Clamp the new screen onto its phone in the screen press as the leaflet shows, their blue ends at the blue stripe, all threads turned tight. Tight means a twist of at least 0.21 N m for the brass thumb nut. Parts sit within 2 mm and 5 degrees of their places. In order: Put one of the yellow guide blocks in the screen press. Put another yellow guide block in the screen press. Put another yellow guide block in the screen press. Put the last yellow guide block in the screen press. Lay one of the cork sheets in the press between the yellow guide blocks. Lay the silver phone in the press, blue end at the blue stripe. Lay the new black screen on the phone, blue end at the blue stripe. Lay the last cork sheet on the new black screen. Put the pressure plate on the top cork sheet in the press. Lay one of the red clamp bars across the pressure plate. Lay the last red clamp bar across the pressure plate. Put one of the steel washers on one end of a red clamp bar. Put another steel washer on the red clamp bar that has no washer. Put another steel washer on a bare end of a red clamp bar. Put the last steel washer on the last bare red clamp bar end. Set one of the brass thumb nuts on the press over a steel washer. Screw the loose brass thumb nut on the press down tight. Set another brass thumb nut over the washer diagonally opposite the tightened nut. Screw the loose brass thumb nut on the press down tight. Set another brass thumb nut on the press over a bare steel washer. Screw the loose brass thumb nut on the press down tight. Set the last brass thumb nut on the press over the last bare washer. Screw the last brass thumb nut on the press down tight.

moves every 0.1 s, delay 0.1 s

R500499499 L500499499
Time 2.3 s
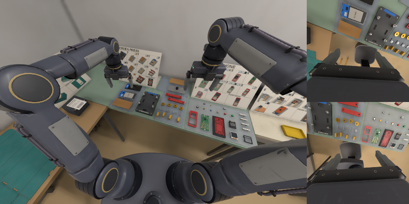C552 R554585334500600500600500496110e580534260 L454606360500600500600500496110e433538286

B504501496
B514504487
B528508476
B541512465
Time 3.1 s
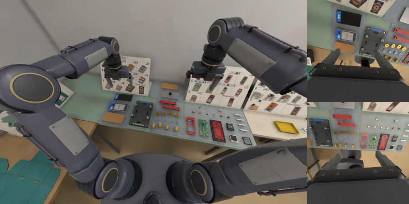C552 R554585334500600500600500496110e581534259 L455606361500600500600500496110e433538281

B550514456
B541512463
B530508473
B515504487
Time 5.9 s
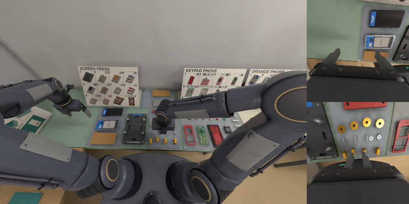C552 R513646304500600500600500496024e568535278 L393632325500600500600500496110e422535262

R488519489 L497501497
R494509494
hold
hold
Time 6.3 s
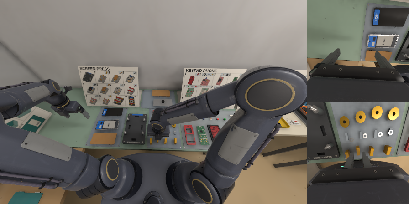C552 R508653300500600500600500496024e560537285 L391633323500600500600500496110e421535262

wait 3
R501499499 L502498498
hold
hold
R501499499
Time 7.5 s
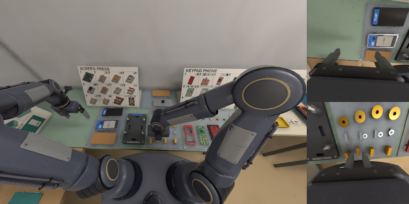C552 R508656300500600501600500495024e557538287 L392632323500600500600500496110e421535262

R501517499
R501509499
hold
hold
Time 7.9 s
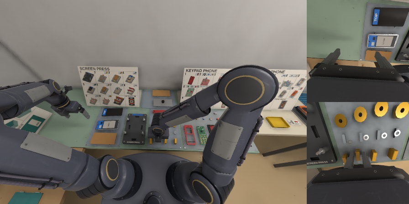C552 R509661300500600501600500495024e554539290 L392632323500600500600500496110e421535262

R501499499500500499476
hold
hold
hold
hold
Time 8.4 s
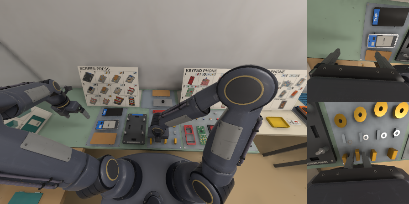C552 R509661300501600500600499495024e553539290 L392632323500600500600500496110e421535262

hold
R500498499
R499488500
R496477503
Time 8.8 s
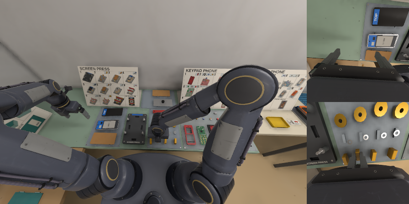C552 R509661300501600500600499495011e554539290 L392632323500600500600500496110e421535262

R486473512
R473475521500499501500e498504507
R463484528e485510519
R460495532e474515525
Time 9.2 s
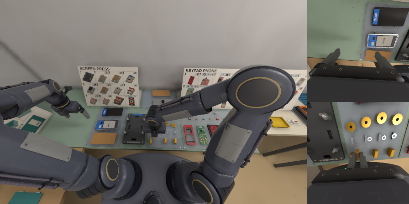C552 R502651305500600501600500496011e556538288 L391632323500600500600500496110e421535262

R461504531e469518525
R465509527501499500500e470519523
R477514518
R488518510
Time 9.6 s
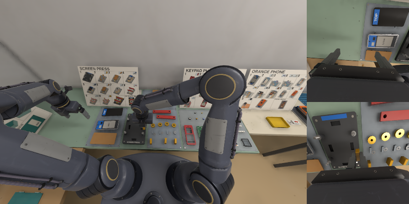C552 R486651318501600500600499496011e545545298 L392632323500600500600500496110e421535262

R497512502
hold
hold
hold
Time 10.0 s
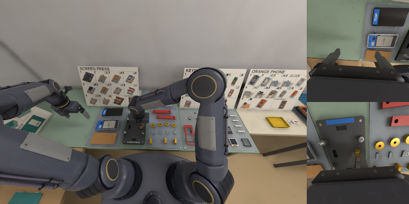C552 R482656321501600501600500497011e540549302 L392632323500600500600500496110e421535262

R501501499500501501500
R501503499
R502506499
R501509499
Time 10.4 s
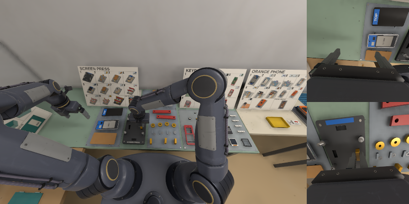C552 R482657321500600501600500496011e540549302 L392632323500600500600500496110e421535262

R501509499
R501507499
R501504500
hold
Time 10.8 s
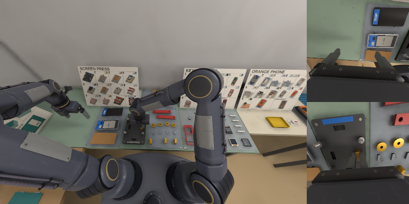C552 R482661321500600501600500496011e539550303 L392632323500600500600500496110e421535262

hold
R501501500500500500513
hold
hold
hold
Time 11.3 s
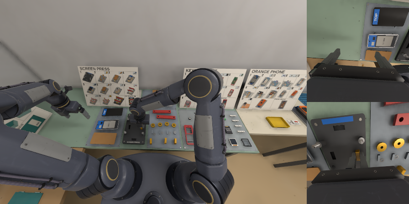C552 R482661321500600500600500496018e539550304 L392632323500600500600500496110e421535262

R501499498501500500500
hold
R501494499
R501484499
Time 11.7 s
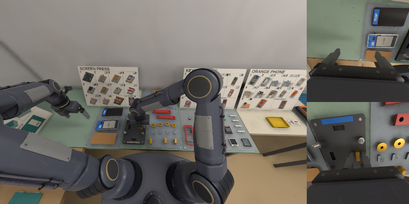C552 R482661321500600501600500496024e539550303 L392632323500600500600500496110e421535262

R505475493
R512470483500499500500
R519475472500498500500
R524487464500498500500
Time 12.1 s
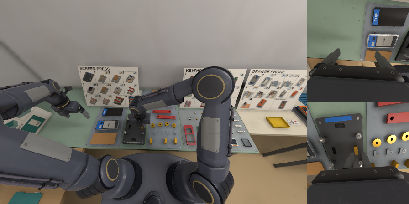C552 R486650316500600501600500497024e546543295 L392632323500600500600500496110e421535262

R526497460500497500500
R525502461499497500500
R520506470
R513510480
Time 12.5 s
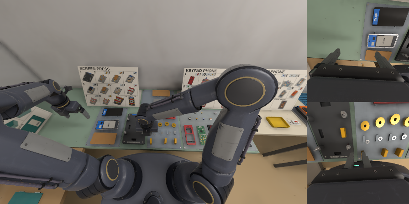C552 R495649302499600501600501501024e552538288 L392632323500600500600500496110e421535262

R507510490500499499500
hold
hold
R501499499
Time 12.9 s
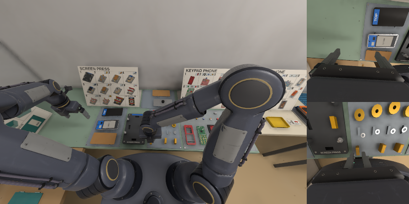C552 R498653297500600500600500502024e552538287 L392632323500600500600500496110e421535262

hold
R501505499
R500514499500500501500e493506511
R500520499
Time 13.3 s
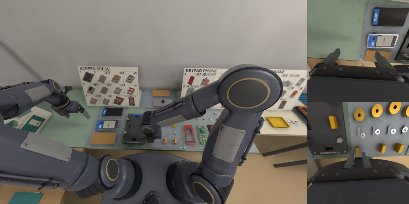C552 R498656297500600500600500502024e550539289 L392632323500600500600500496110e421535262

R501519499
R501513499
hold
R501500499500500500500
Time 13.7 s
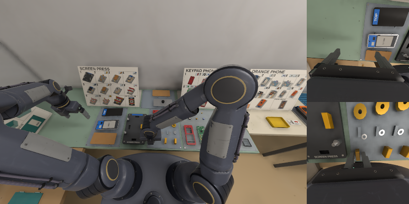C552 R498661297500600500600500502024e547541292 L392632323500600500600500496110e421535262

hold
hold
R501500499500500500476
hold
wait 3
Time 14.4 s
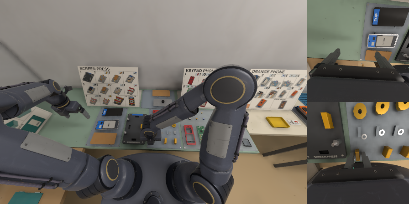C552 R498661297500600500600500502012e546541292 L392632323500600500600500496110e421535262

hold
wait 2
R499495499500497500500
R495488500500491500500
R490485501500483500500
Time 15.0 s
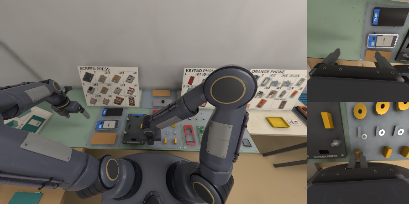C552 R498661297500600500600500503011e547541292 L392632323500600500600500496110e421535262

R484488502500474500500
R480493502500467500500
R479496502500464500500
R479498501500464501500
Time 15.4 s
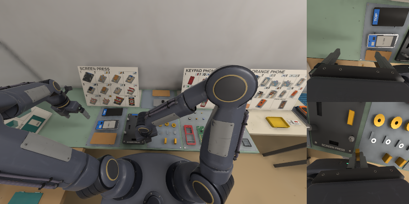C552 R491656298500600500592500538011e547542295 L392632323500600500600500496110e421535262

R479499501500464501500
R478499502500464500500e490516518
R478499502501465500500e490517518
R479500502501465501500e489516516
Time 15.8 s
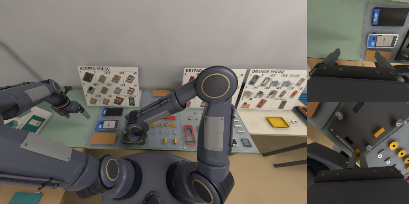C552 R482655299500600499559500580011e543548302 L392632323500600500600500496110e421535262

R480501502500466501500
R483501501500471500500 L501499499
R488502501500479500500
R493501500500487500500
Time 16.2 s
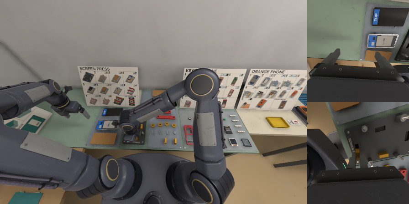C552 R473656300500600499515500599011e539555308 L392632323500600500600500496110e421535262

hold
hold
hold
R501501499501500501500
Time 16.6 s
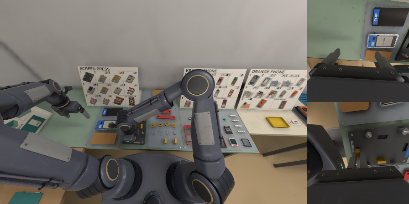C552 R471656300500600499503501600011e537556309 L392632323500600500600500496110e421535262

R501503499
R501506499
R501509499
R501509499
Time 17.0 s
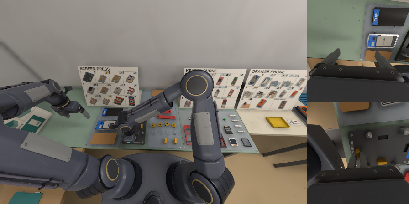C552 R471659300500600500503500600011e536557310 L392632323500600500600500496110e421535262

R501507499
R501504499
hold
hold
R501500499500500500513
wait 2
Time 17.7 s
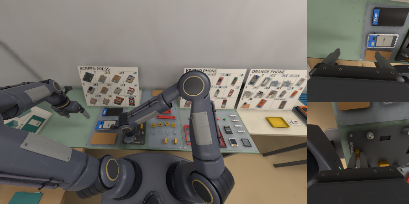C552 R471661300500600500503500600011e535558310 L392632323500600500600500496110e421535262

hold
hold
hold
R501493499
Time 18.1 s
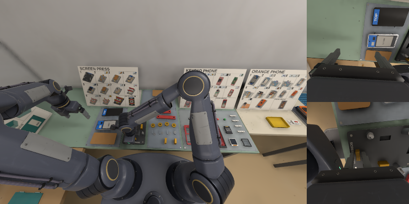C552 R471661300500600500503500600024e535558310 L392632323500600500600500496110e421535262

R502483499500499500500
R510475499500492500500
R523472498500481500500
R535478498500472500500e542492498
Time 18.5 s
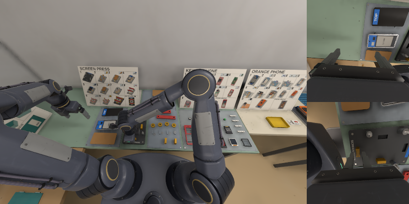C552 R474654300500600500495500600024e544554308 L392632323500600500600500496110e422535262

R542490497500466500500e544498501
R545500497500463500500e543501501
R546503496500462500500e544502499
R545503496500463500500e544504496
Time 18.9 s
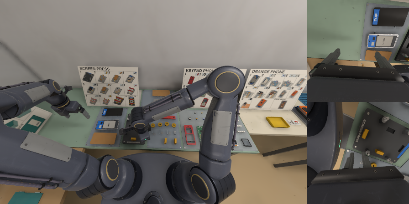C552 R490650299499600500452500588024e558553308 L392632323500600500600500496110e421535262

R547503497500462500500
R545503497500463499500
R542504497500465499500
R536504497500469500500
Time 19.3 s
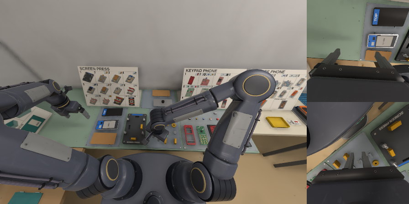C552 R509651298499600500413500550024e577554304 L391632323500600500600500496110e421535262

R527504497500478500500
R517503498501486500500
hold
R501500499500499499500
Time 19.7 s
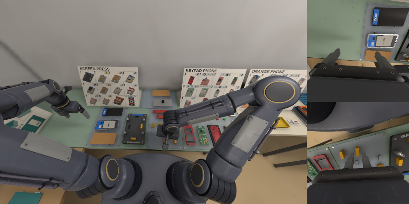C552 R521653297499600500401499516024e589556299 L391632323500600500600500496110e421535262

hold
hold
R500508500
R500518500
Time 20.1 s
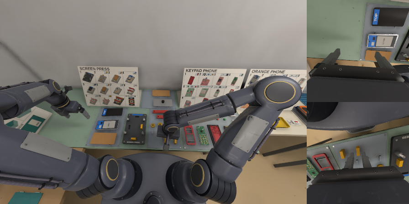C552 R521653298500600500401500516024e588556300 L391632323500600500600500496110e421535262

R500520500e494514517
R500515500
R500508499
hold
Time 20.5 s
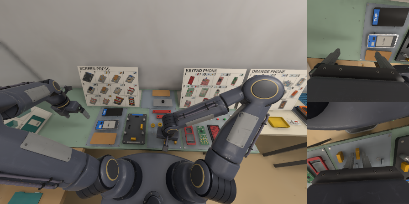C552 R521660298500600500401500516024e586560305 L391632323500600500600500496110e421535262

R501500499
hold
R501500499500500500476
hold
hold
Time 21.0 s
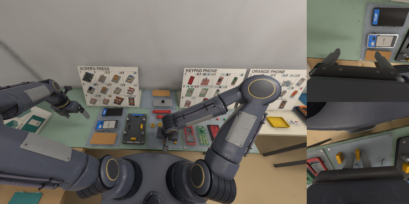C552 R521661298500600500401500516024e586561306 L391632323500600500600500496110e421535262

hold
hold
hold
R500498500
R496489503500503500500
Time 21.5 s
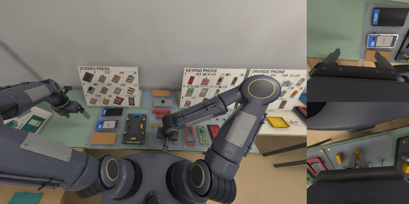C552 R521661298500600500401500516011e586560306 L391632323500600500600500496110e421535262

R490480508500509500500
R479478518500518500500
R469481528500527500500
R462484534500533500500
